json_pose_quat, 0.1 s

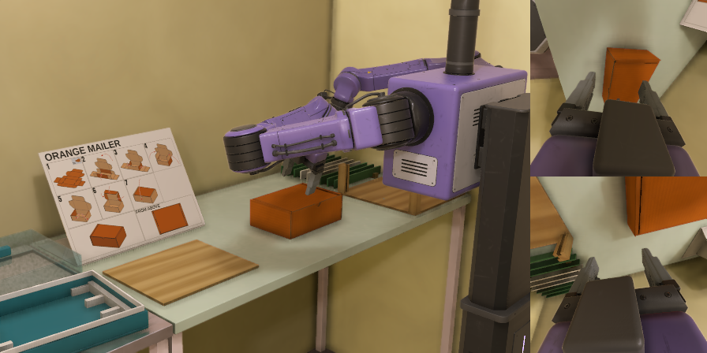R 593 -221 1010, 24 17 -96, -4 99 16, 80. L 445 78 998, 38 -12 -92, 93 0 38, 80. Base. Camera -733 1466 1554, 65 -70 -29, -73 -69 1
{"right": {"position": [0.593, -0.221, 1.010], "rotation": [0.123, -0.012, 0.989, 0.085], "gripper": 0.080}, "left": {"position": [0.445, 0.078, 0.998], "rotation": [0.177, 0.699, 0.686, 0.095], "gripper": 0.080}, "base": [0.000, 0.000, 0.000]}

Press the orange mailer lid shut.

{"done": true}
